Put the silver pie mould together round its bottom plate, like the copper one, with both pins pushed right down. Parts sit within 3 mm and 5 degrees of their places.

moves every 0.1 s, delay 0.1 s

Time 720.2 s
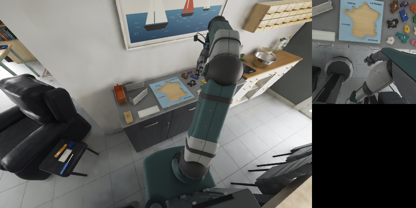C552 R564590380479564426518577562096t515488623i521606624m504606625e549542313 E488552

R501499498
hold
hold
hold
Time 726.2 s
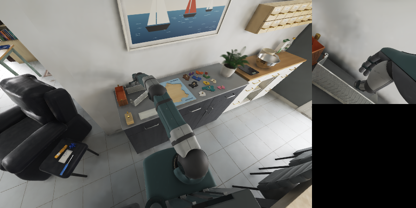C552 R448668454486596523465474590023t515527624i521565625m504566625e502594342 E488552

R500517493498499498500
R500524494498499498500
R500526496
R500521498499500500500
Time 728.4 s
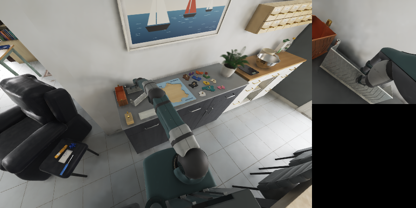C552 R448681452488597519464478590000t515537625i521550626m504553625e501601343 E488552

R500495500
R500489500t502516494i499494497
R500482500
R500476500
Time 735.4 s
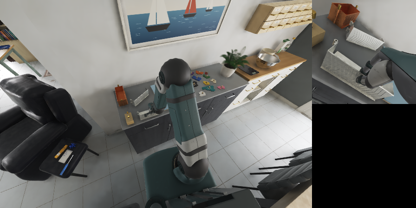C552 R489681372493600501472497596000t515538624i521550625m504552624e515547318 E488552

Rt500497500i500503501m500503500
Rt500495500i500505501m500505500
Rt500492499i500515500m500509500
R500500500t500495500i500515500m500507501
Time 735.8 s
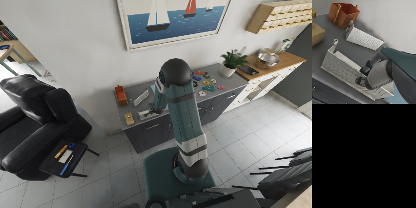C552 R489682372493600501472497596005t515534625i521552626m504555624e515547318 E488552

Rt500498500i500510499m500505501
Rt500501500i500503499
hold
Ri500498500
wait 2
R500487501499502501500t500496500i500503500m500504500
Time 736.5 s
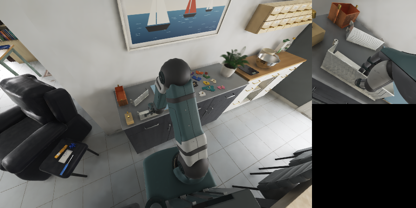C552 R489682372493600501472497596016t515531624i521562626m504562625e515547318 E488552

R500475503497506504500
R500475505493514508500t500497500
R499483508489520511500
R497490513487524512500
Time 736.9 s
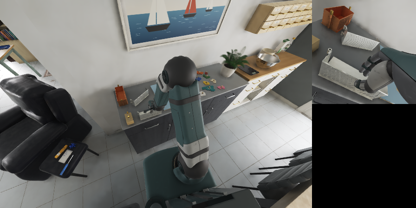C552 R488674373486599497482501598022t515528624i521565626m504565625e518542313 E488552

R495494516487526512500
R494497519487526512500
R493498521487526511500
R492499522487526510500
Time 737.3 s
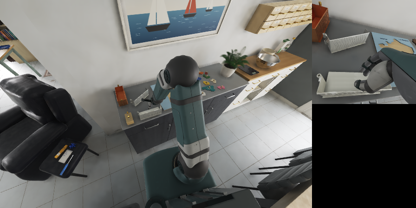C552 R485670379465593487518520596023t515528624i521565626m504565625e518542314 E488552

R492499522488527510500
R492499521488527509500
R492499521488527508500
R491499522489527507500
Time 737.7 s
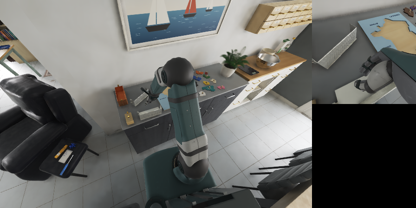C552 R481670388446584488549542576023t515528624i521565626m504565625e516546318 E488552

R490499522489527506500
R490498521489527505500
R490498520490528504500
R490498520490528503500
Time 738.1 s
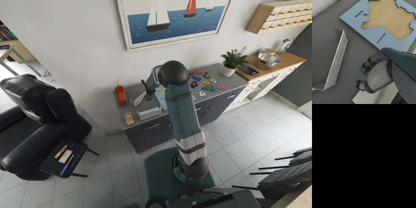C552 R476669398436577499569558542023t515528624i521565626m504565625e514552323 E488552

R490498520490528502500
R490498519491528501500
R490497518491527501500
R489497518492527500500
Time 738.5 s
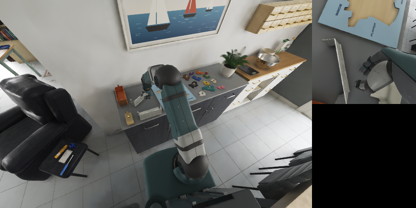C552 R472668407436575515576565501023t515528624i521565626m504565625e510559329 E488552

R489497517492527499500
R491497515493525498500
R492498513494521498500
R494502510496516498500
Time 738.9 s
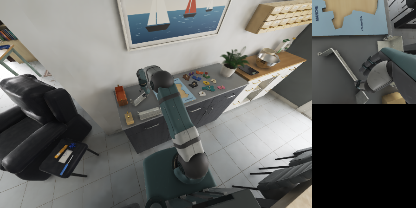C552 R468667415446579529570561464023t515528624i521565626m504565625e506569334 E488552

R495505507498511499500
R498504504499505499500
hold
R501500500500500500500
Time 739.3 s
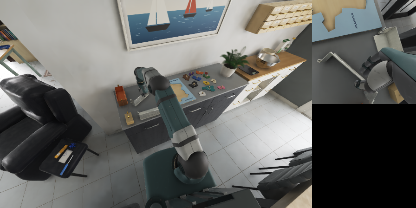C552 R466668419454582534564558449023t515528624i521565626m504565625e504577337 E488552

hold
R500501500
R499509502
R499518503
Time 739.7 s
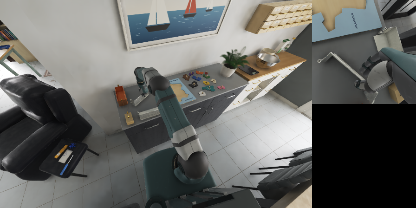C552 R466669419454582534564558449023t515528624i521565626m504565625e503577337 E488552

R500524503500501500500
R500524502
R500520501
R500514500
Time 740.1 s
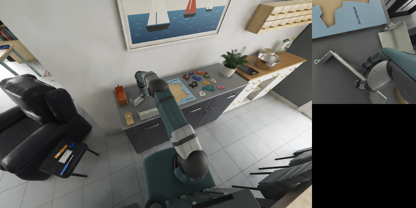C552 R466679420454582534564557448023t515528624i521565626m504565625e503583339 E488552

R500507500
hold
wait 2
Rt500505500i500494500m500495500
hold
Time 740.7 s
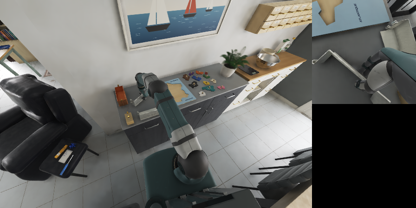C552 R466681420454582535563557448023t515528624i521565626m504565625e502585340 E488552

Rt500505500i500494500m500495500
Rt500504500i500493500m500495500
Rt500504500i500494500m500495500
Rt500504500i500493499m500495500
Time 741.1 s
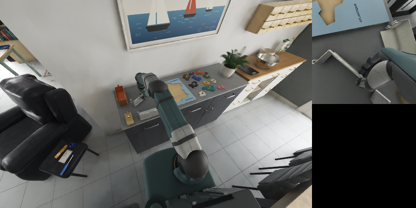C552 R466681420454582535563557448011t515533624i521559626m504560625e502585340 E488552

Rt500504500i500498499m500495500
Rt500499500m500495500
Rt500501500i500498500m500499500
Rt501507498i500495499m500499499
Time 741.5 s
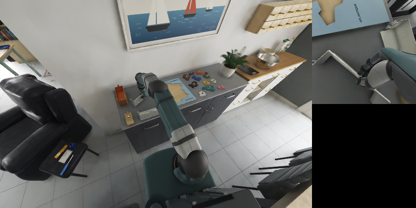C552 R466681420454582535563557448005t515535625i521555625m504555626e502585340 E488552

Rt501514496i499492497m500498498
Rt502517494i499490496m500496497
R501498499t501514495
R503495497i500490496m500495498
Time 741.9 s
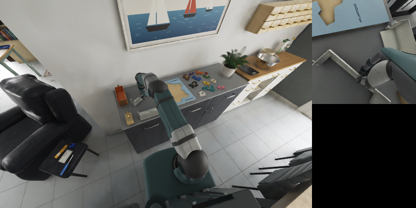C552 R466681420454582535564557448000t515540623i521553625m504554625e502585340 E488552

R505488496t501509497
R506482495
R505477497
R502475499
